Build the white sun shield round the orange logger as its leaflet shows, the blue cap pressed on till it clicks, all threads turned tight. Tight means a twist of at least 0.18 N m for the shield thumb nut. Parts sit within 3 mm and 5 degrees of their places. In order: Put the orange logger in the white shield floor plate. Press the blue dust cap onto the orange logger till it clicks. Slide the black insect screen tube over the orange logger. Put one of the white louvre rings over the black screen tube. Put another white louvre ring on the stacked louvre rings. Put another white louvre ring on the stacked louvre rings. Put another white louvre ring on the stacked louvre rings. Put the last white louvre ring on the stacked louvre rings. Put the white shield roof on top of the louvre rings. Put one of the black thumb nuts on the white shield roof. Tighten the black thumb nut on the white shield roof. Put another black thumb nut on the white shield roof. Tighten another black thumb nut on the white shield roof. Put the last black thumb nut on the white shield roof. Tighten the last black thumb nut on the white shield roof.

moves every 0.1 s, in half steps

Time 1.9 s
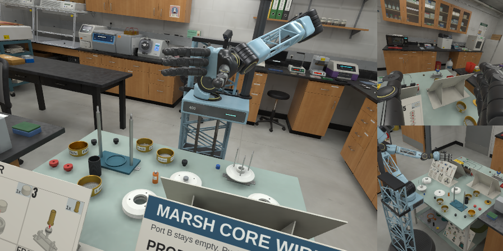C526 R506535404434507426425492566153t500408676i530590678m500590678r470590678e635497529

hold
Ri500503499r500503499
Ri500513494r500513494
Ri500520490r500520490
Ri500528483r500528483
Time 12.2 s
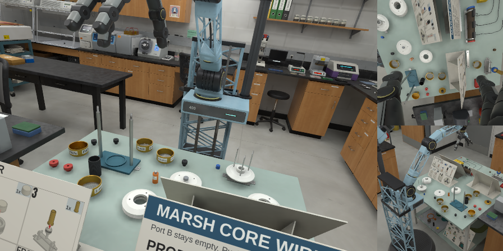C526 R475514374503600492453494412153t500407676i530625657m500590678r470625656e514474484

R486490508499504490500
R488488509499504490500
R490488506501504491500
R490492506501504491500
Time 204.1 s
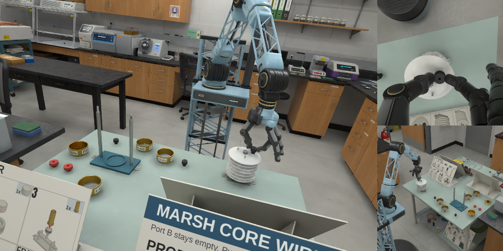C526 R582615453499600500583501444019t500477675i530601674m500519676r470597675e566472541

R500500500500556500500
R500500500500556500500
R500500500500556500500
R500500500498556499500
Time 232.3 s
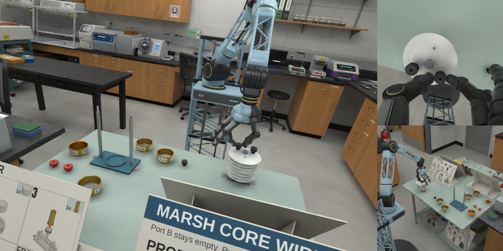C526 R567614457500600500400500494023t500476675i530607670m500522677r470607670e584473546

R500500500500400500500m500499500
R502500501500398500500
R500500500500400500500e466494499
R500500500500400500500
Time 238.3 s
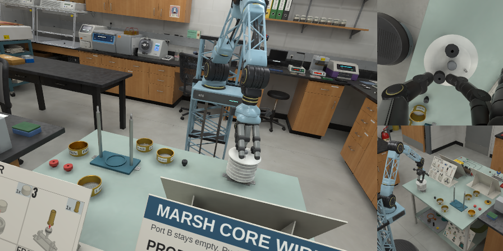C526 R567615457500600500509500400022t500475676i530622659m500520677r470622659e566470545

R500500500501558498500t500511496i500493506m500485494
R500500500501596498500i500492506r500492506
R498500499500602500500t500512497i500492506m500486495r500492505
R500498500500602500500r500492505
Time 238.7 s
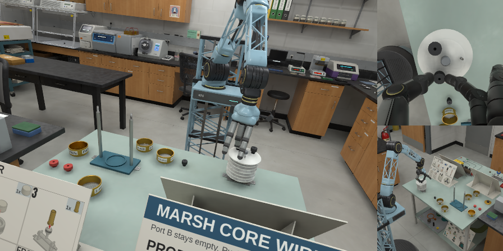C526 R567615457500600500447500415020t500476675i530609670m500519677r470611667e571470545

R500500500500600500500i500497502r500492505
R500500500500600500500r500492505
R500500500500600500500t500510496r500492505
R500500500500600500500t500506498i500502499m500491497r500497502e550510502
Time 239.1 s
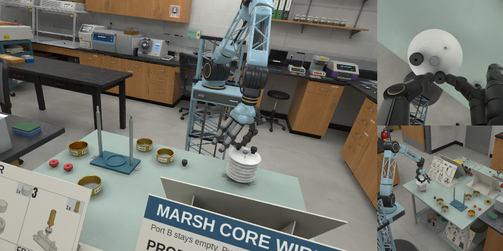C526 R567614457500600500405500470020t500477675i530605672m500520677r470602673e579472546

R500500500500600500500t500501500i500501499m500498500r500503498
R500500500499582502500t500499500m500500499r500506496
R500500500499514502500t500499500m500500499
R500502500500442500500t500499500
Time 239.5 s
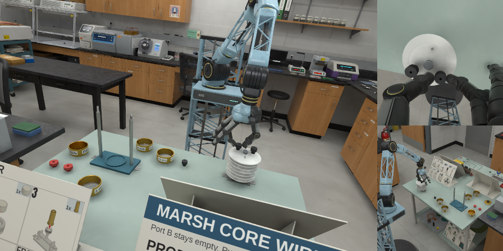C526 R567615457500600500400500503024t500476676i530606671m500522677r470607670e586473546

R500500500500404500500t500498500m500500499
R500498500500398500500m500499500
R502498501500398500500m500500501
R500500500500400500500
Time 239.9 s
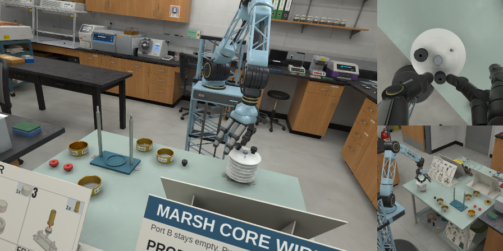C526 R567615457500600500423500436026t500474676i530606671m500523677r470607669e577471546

R498500499500400500500
R500498500500400500500i500501500r500501500
R500498500500400500500t500503500i500518486m500498500r500517487
R500500500500402500500t500502500r500516488
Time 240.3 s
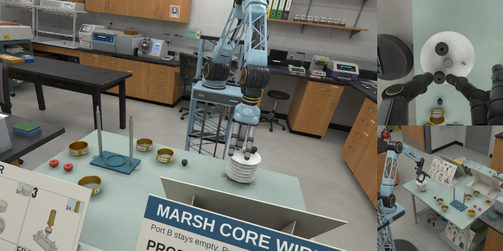C526 R567614457500600500483500401024t500474676i530615665m500522678r470616664e569470545

R500500500500420500500t500506498i500510492m500491497r500509494
R498500499500486500500t500510497i500496503m500486495r500495504
R497500501500556500500t500511496i500492506m500485494
R497500501500596500500t500512496i500492506m500485495r500490508e543506502
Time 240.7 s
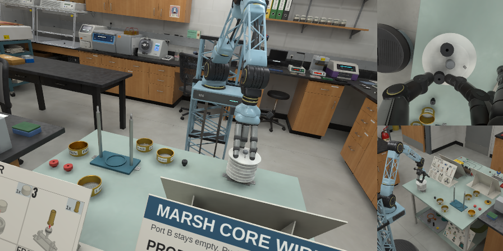C526 R567615457500600500482500402020t500476675i530615664m500519677r470612668e567470545

R497500501500604500500i500492505r500496503
R499500502500602500500i500492505r500498501
R499500502500600500500i500492505m500484494
R499500502500600500500i500492505r500498501
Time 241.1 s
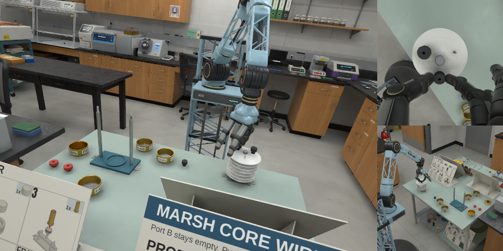C526 R567615457500600500421500438020t500477675i530606670m500520677r470608670e575471545

R499500502500600500500i500492505r500495503
R499500502500600500500t500506498i500497502m500490497r500497502
R501500503500600500500t500501500i500503498m500498500r500501500
R502500501500582500500t500499500i500506496m500501500r500503498
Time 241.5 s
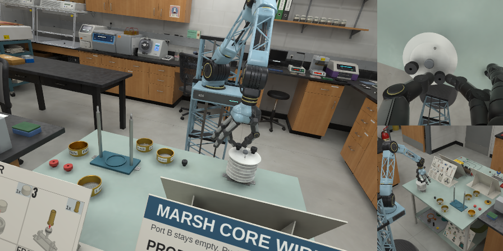C526 R567615457500600500400500505022t500476676i530604672m500521678r470607671e583473546

R502500501500514500500
R500500500500442500500t500499500m500500499
R500500500500404500500t500498500m500500499e466490499
R500498500500398500500
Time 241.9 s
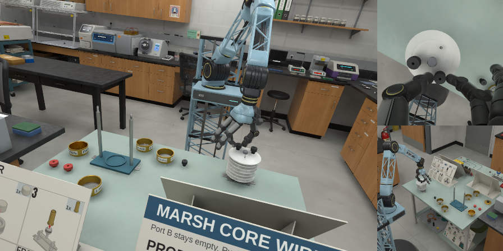C526 R567615457500600500403500476025t500475676i530607669m500522677r470608670e581472546

R500500500500400500500t500498500
R498500499500400500500t500500499
R500500500500400500500
R503498499500400500500t500501500i500502499m500501500r500502499
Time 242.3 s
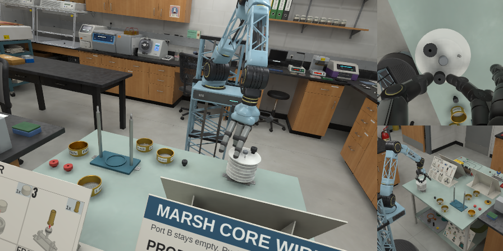C526 R567615457500600500450500414026t500474675i530607669m500523677r470608670e573470545

R500498500500400500500t500501501i500517487m500499501r500516487
R498498499500400500500t500503501m500497501
R497500501500418500500t500499500i500513490m500501500r500512490
R500500500500488500500t500503499i500503498m500497499r500503497
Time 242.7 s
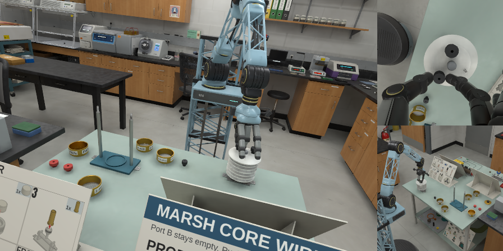C526 R567615457500600499509499400025t500474676i530624657m500522678r470623658e565469545

R500500500501558498500t500507497i500498503m500491496r500495504
R502500501501596498500t500511496i500493506m500485494r500492506
R500500500500602500500i500492506r500492506
R498500499500602500500t500511497i500492506m500486495r500492506e547508502
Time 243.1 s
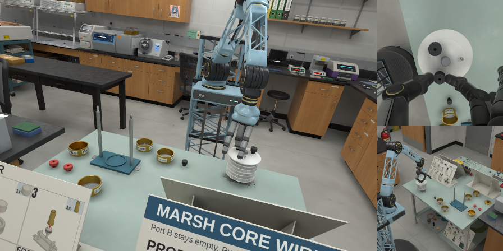C526 R567615457500600500447500415021t500476675i530616663m500520676r470616664e571470545

R500500500500600500500t500510497i500492506r500492505
R500500500500600500500i500492505r500492505
R499500502500600500500i500492505r500492505
R500500500500600500500t500506498i500497502m500491497r500497502
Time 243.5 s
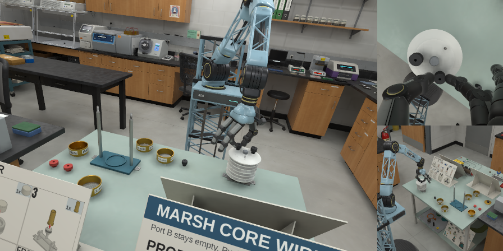C526 R567615457500600500404500471020t500477675i530607669m500520677r470606670e579472546

R500500500500598500500t500501500i500504498m500498500r500503498
R502500501500590500500t500499500i500506497m500501500r500505497
R502500501500556500500i500504497
R500500500500522500500t500499500
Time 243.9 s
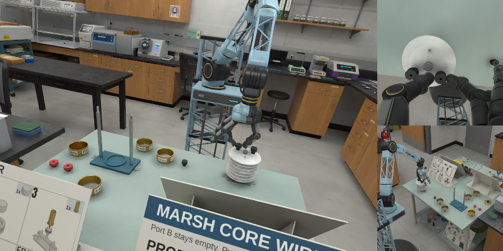C526 R567615457500600500402500522024t500476675i530612667m500523677r470610667e586473546

hold
hold
R501500503502492501500m500498499
R499500502500460500500
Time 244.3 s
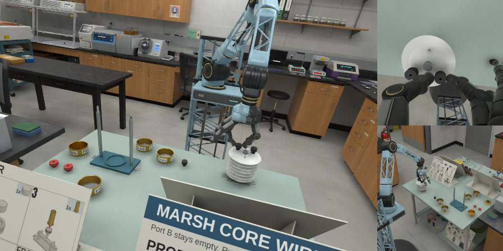C526 R567615457500600500402500518024t500475675i530613666m500523677r470610667e587474546

R500500500500424500500m500497499
R500500500500404500500
R501500498500400500500
R500500500500400500500
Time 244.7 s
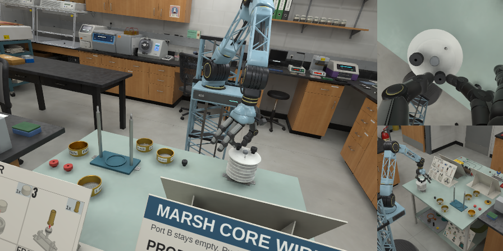C526 R567615457500600500412500453024t500475675i530613666m500522677r470610667e579472545

R500498500500400500500
R499498502500400500500e466492499
R500498500500400500500
R500500500500400500500t500501500i500511491m500498500r500514490
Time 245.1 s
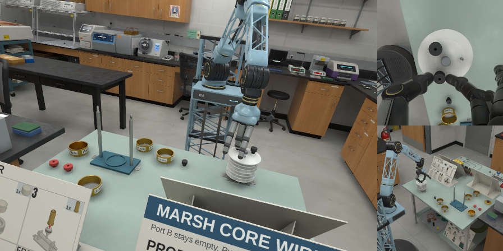C526 R567615457500600500464500407024t500475675i530613666m500521677r470611667e572470545

R500500500500400500500t500506498i500506495m500493498r500509494
R500500500500414500500t500510497i500497502m500487496r500498501
R500500500500480500500t500511496i500493505m500486495r500492506
R498500499501552498500t500511497i500493505r500492506
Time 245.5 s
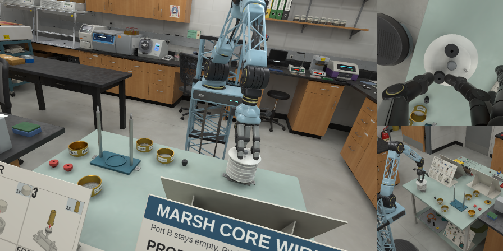C526 R567615457500600500499500400020t500476675i530613665m500519676r470613666e566470545

R500500500501592498500i500492505r500492505
R500500500500602500500i500492505r500492505
R500500500500602500500i500493505r500492505
R500500500500600500500i500493504r500492505
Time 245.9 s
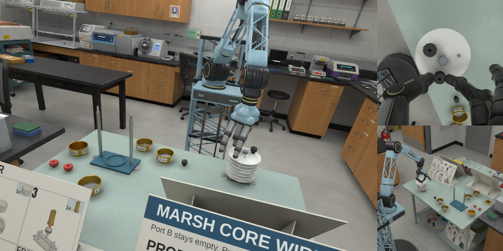C526 R567615457500600500434500425020t500477675i530605671m500519676r470604672e573470545

R500500500500600500500i500493504m500486495r500492504
R500500500499600502500i500492504r500494503e548510505
R500500500499600502500t500506498i500497502m500490497r500498501
R500500500500600500500t500501499i500502499m500498499r500503499
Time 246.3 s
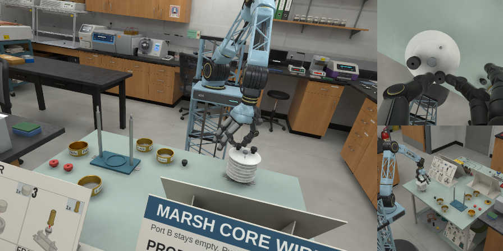C526 R567615457500600500401500486020t500477675i530599674m500520677r470598675e581472546

R500500500500586500500t500499500i500505497m500500499r500504498
R502500501500520500500t500499500m500500499
R502500501500448500500t500499500
R499500502500408500500m500499500
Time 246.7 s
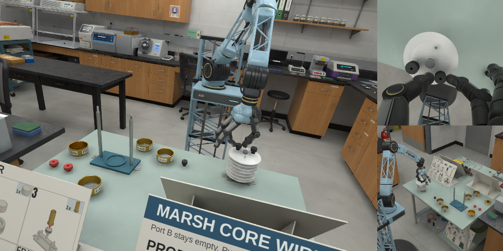C526 R567615457500600500401500487024t500476675i530603672m500522677r470602673e583473546

R498500499500400500500t500499500
R500500500500398500500
R500500500500398500500m500498500
R500498500500400500500e466494499
